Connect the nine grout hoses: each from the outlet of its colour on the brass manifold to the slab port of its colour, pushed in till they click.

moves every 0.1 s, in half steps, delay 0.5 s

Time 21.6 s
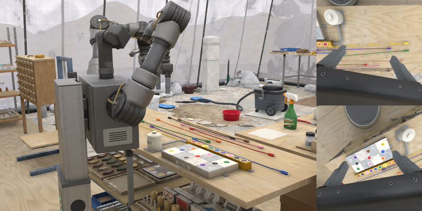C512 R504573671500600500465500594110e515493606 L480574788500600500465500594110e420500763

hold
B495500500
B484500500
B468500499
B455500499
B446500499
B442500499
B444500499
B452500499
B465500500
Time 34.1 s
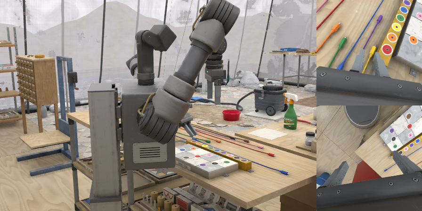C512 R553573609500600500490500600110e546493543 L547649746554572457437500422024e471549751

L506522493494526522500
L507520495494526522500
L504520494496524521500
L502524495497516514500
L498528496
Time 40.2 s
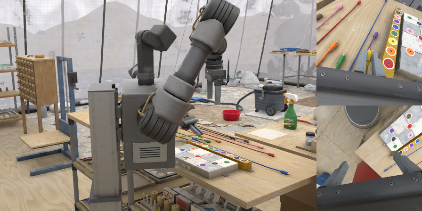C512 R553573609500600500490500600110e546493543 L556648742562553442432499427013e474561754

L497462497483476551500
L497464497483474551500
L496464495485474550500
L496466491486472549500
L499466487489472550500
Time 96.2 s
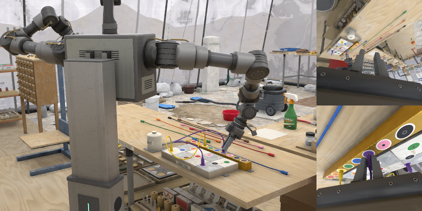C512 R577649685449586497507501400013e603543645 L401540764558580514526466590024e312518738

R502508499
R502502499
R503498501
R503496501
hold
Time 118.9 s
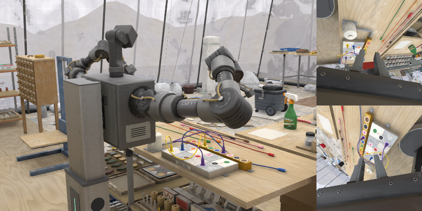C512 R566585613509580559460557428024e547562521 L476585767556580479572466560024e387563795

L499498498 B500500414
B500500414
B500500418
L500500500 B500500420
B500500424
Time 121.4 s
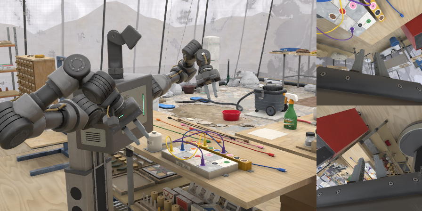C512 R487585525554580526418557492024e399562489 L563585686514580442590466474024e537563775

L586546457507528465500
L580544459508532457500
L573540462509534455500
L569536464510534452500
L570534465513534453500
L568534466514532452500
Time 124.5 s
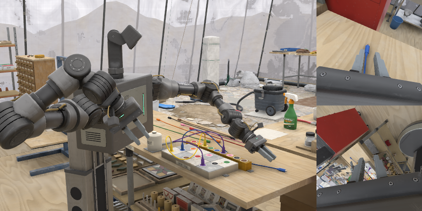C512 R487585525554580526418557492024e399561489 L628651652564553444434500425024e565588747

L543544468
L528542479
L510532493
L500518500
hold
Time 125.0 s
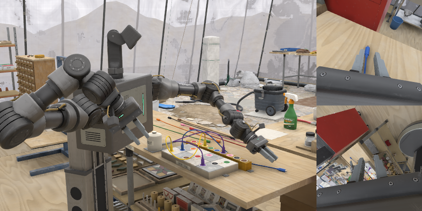C512 R487585525554580526418557492024e399561489 L632653650564553444434500425024e568589742

L500504500
hold
L500500500500500500476
hold
hold
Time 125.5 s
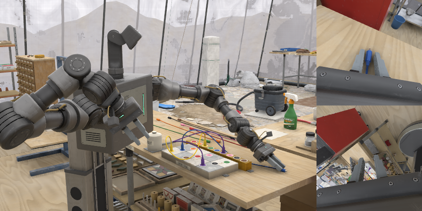C512 R487585525554580526418557492024e399562489 L637661646564553445435500424024e571593736

L500500500
hold
hold
L500490500
L500474500
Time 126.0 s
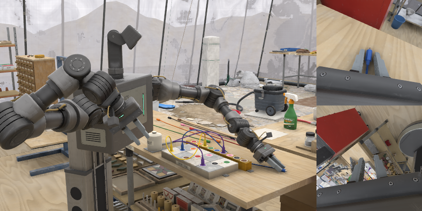C512 R487585525554580526418557492024e399562489 L637661646564553445435500424016e571593736

L500450500
L500432500
L500436500
L500464500
hold
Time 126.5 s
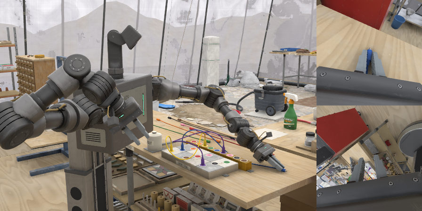C512 R487585525554580526418557492024e399562489 L637660646564553445435500424013e571593736

hold
L500500500
hold
hold
hold
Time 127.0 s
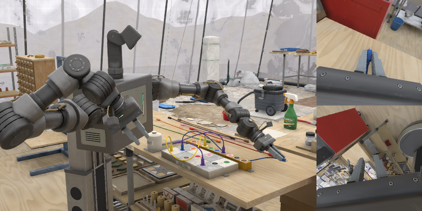C512 R487585525554580526418557492024e399562489 L637648646564553445435500424013e570587739

hold
L500466500494494511500
L498430501486488523500
L496406502478482535500e501438508
L490412502476480541500
L484420509476478545500
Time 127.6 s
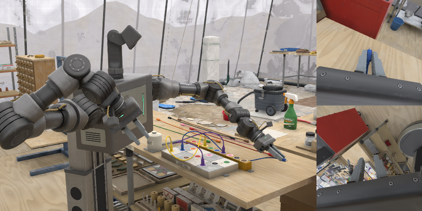C512 R487585525554580526418557492024e399562489 L637649646564553445435500424013e570587739

L477432517477476547500
L465442526479474548500
L455454532479472548500
L447470538481472547500
L443484540481472547500
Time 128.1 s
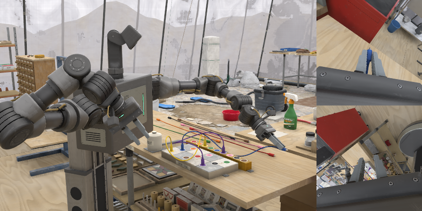C512 R487585525554580526418557492024e399561489 L636634646559559444445478419013e570577741

L443494540483470547500
L441500541484470548500
L441502541486470548500
L443502540486468548500
L443502540487468547500
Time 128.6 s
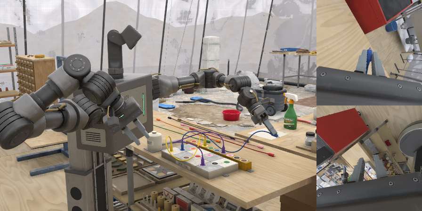C512 R487585525554580526418557492024e399562489 L627621653545569444478448417013e567570746

L441504541490466548500
L442502542492468547500
L441502541492466547500
L440502543495466548500e472494527
L438502544496466547500e472494525
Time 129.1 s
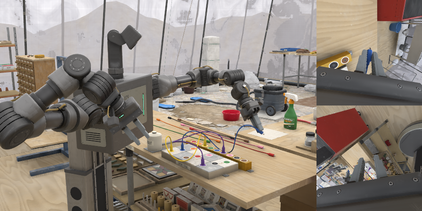C512 R487585525554580526418557492024e399562489 L614620663531577444521437425013e561569754

L438500544498466546500
L435502546498466546500
L434502548500466546500
L430506550501464548500
L427516553503464547500
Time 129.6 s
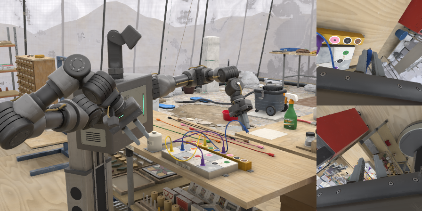C512 R487585525554580526418557492024e399562489 L599621673515582445564449442013e555569762

L426534551505468541500
L439566546504478529500
L455594532502490514500
L474602520
L489590509
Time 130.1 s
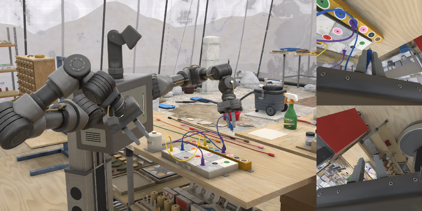C512 R487585525554580526418557492024e399562489 L584621684499585447591479465013e546569769

L499554503
hold
L502502499
hold
hold
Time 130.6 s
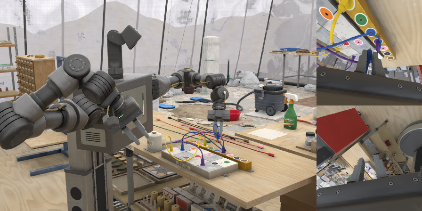C512 R487585525554580526418557492024e399562489 L571638694489585448598500481013e537574776

hold
hold
hold
hold
L499506503
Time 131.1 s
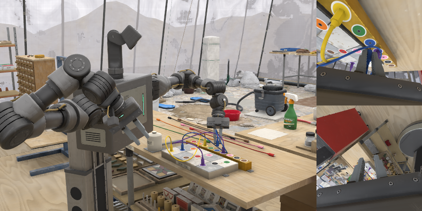C512 R487585525554580526418557492024e399562489 L571645694490585448598500481013e537575776

L498514505501500502500
L498518505
L499514503
L500514500
L500516500
L500520500
L500526500
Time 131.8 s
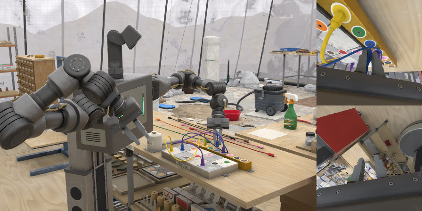C512 R487585525554580526418557492024e399562489 L571646695489585448598500481013e537575776

L502532499
L502536499
L500536500
L500532500
L501522502
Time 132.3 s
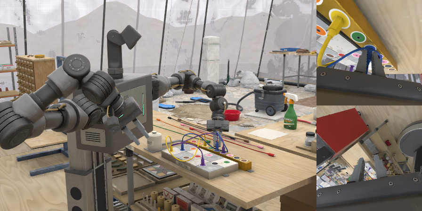C512 R486585525554580526419557492024e399561489 L570649695489585448598501481013e537575776

L501512502
L501506502
L501500502
hold
hold
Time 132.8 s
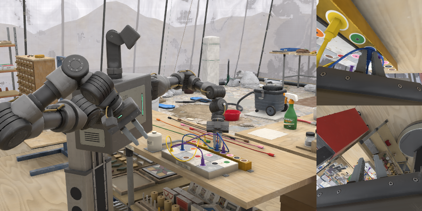C512 R486585525554580526419558492024e399562489 L570650695490584446598500480013e537576776

hold
hold
L501510502
L501518502
L501528502
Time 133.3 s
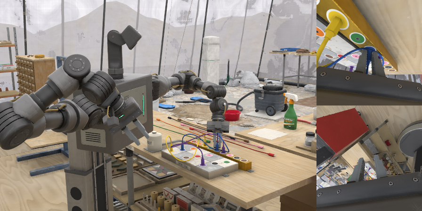C512 R487585525554580526418557492024e399562489 L570650694489585448598501480013e538576776

L501536502
L501538502
hold
hold
L501534502
L501524502
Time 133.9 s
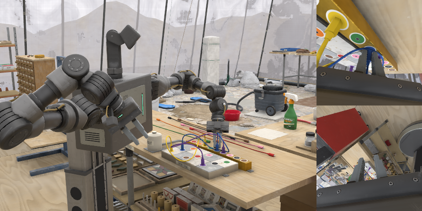C512 R486585525554580526419558492024e399561489 L570650695490584446598500480013e537576776

L501512502
L502504504
L502500504
hold
L501498502
hold
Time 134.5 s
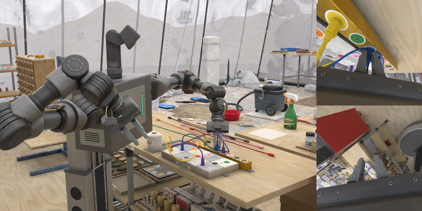C512 R486585525554580526419558492024e399562489 L570650694490583446598500481013e537576776

hold
hold
L501498502502500499511
hold
hold
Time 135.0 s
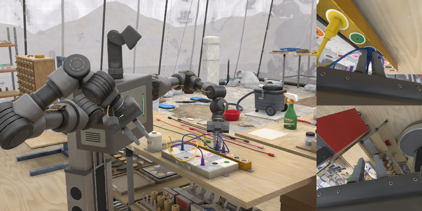C512 R487585525554580526418557492024e399561489 L570650694489584448598501480013e538576776

hold
L500500500
hold
hold
L498498490
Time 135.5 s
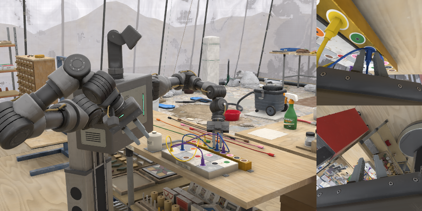C512 R487585525554580526418557492024e399561489 L570650695489585448598501481024e537576776

L497498482
L495498474
L496500476
L497504484
L498508494
L498512501
L498512501
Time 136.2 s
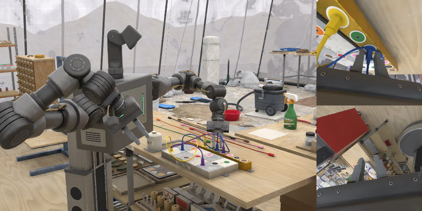C512 R487585525554580526418557492024e399562489 L570650693489585448598501480024e538576775

L500508500
hold
L501500508
L502500514
L504500520
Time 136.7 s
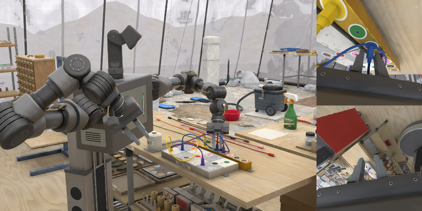C512 R487585525554580526418557492024e399562489 L569651690489585448598501480024e540576774

L504500520
L505500522
L505500522
L504500520
L503498516
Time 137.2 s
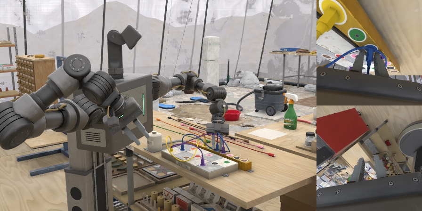C512 R487585525554580526418557492024e399562489 L570652692489585448598501481024e539576774

L501492508
L500486500
L499486494
L498492490
hold
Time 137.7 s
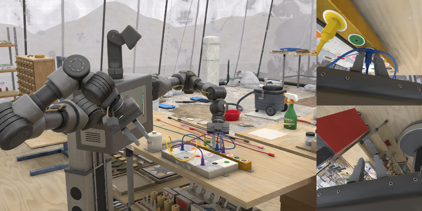C512 R487585524554580526418557492024e399562489 L571652695489585448598501480024e537576776

hold
hold
L499500498500500500476
hold
hold
